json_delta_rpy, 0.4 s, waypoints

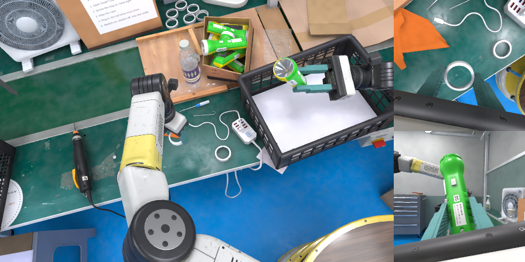R 646 64 291, 8 96 25, 96 -14 24, 38. L 657 417 137, 0 -5 -100, -74 -67 3, 53. Camera 234 335 976, 45 2 -89, -22 -97 -13

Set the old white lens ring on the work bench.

{"right": {"position": {"x": -0.1, "y": 0.2, "z": 0.2}, "rotation": {"roll": 0.1, "pitch": 0.0, "yaw": 0.0}, "grip": 0.26}, "left": {"position": {"x": 2.6, "y": 20.6, "z": -83.8}, "rotation": {"roll": 2.9, "pitch": 0.6, "yaw": -0.4}, "grip": 0.40}}
